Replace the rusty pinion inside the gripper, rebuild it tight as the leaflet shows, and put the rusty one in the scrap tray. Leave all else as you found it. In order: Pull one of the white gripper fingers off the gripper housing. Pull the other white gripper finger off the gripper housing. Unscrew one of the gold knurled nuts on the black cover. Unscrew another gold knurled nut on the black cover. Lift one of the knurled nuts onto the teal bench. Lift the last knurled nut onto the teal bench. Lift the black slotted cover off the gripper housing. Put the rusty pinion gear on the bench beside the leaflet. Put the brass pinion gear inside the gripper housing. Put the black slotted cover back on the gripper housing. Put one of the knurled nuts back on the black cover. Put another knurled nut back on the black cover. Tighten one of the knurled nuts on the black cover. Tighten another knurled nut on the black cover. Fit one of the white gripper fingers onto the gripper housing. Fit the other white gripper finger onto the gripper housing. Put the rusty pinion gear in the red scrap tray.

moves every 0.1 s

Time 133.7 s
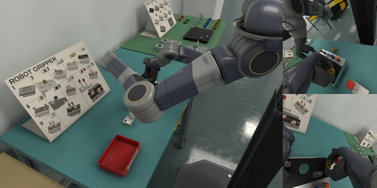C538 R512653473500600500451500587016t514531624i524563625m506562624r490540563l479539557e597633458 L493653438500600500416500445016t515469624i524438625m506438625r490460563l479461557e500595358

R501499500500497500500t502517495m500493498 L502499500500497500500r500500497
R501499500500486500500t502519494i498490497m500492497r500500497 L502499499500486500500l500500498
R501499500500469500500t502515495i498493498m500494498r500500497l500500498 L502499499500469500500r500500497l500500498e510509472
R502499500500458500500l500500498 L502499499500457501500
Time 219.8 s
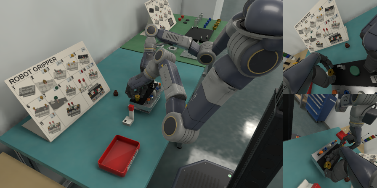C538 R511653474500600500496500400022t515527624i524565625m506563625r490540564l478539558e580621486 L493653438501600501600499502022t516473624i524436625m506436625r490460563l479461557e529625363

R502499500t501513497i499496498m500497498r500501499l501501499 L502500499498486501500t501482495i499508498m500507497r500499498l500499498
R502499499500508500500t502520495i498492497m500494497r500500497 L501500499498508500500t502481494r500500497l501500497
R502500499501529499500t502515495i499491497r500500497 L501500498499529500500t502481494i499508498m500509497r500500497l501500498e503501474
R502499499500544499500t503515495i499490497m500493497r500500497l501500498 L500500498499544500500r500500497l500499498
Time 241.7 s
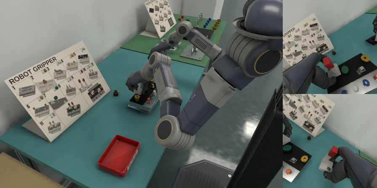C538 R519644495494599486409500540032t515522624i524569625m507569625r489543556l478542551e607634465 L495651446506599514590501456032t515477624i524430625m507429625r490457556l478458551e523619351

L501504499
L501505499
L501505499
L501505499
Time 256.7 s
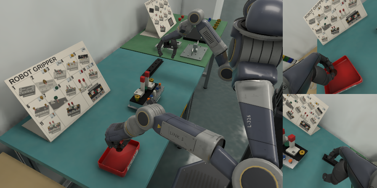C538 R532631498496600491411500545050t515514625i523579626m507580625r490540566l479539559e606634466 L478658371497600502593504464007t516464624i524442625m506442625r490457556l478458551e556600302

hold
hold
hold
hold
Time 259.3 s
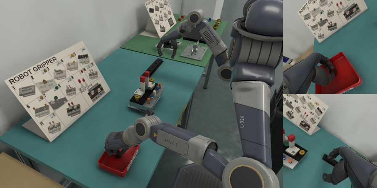C538 R532631498496600491411500545050t515514625i523579626m507580625r490540566l479539559e606634466 L476670372496600502593505464009t516466624i524441625m506442624r490457556l478458551e554603304

Lt500503500i500498500m500497501
Lt500504500i500496500m500495501
Lt500506500i500494500m500492502r500502502l500501502
Li500494500m500490502r500501504
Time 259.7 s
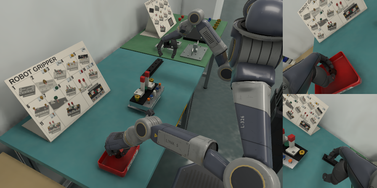C538 R532631498496600491411500545050t515514625i523579626m507580625r490540566l479539559e606634466 L476671372496600502593505464016t516470624i524437625m506440622r490457556l478458551e554603304

Lt499503501m500490504r500502507l501502505
Lm500490504l501501503
Lm501491504r500500504l501502504
Li500500501m500497502r500500502l501501503
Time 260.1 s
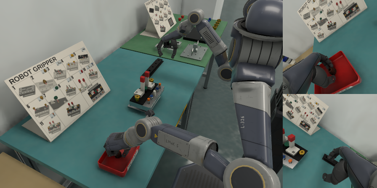C538 R532631498496600491411500545050t515514625i523579626m507580625r490540566l479539559e606634466 L476671372496600501593504464027t515473625i524433625m506429626r490459563l478460556e554603305

Lm500503500r500500502
L501490500m500504499l500500502
L501478500r500500501
L501465502t500508500i500491500m500493499r500501501
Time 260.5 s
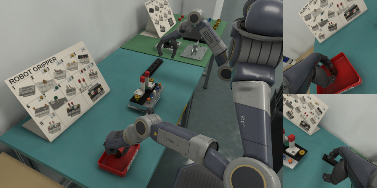C538 R532631498496600491411500545050t515514625i523579626m507580625r490540566l479539559e606634466 L476667372496600502593504464025t515473625i524433626m506432626r490459565l478461559e554601303

L500454503499501499500t500512500i500487500m500488500
L498448506499503498500m500490500
L498447510499506498500e472465491
L498453511499506498500
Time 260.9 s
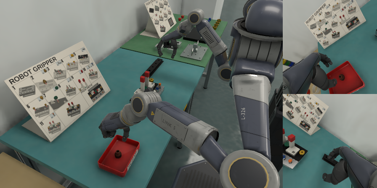C538 R532631498496600491411500545050t515514625i523579626m507580625r490540566l479539559e606634466 L475645374498600501591502460049t515484625i524421626m506421626r490460566l478461559e545590299

L498463509499505498500t500501500
L500477506500503499500
L501491502
hold
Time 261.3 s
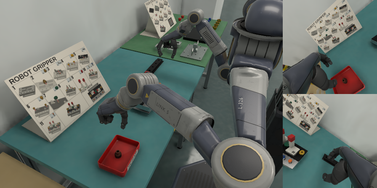C538 R532631498496600491411500545050t515514625i523579626m507580625r490540566l479539559e606634466 L475635377500600500589500455050t515485625i524420626m506421626r490460566l478461559e540583298

hold
hold
hold
hold
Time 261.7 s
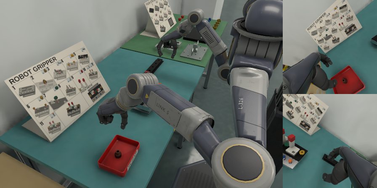C538 R532631498496600491411500545050t515514625i523579626m507580625r490540566l479539559e606634466 L474635377500600500589500455050t515485625i524420626m506421626r490460566l478461559e540583298

hold
hold
hold
hold
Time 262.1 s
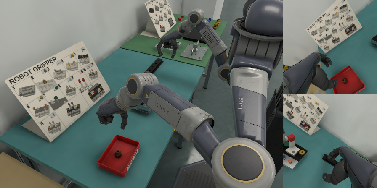C538 R532631498496600491411500545050t515514625i523579626m507580625r490540566l479539559e606634466 L474635377500600500589500455050t515485625i524420626m506421626r490460566l478461559e540583298

done
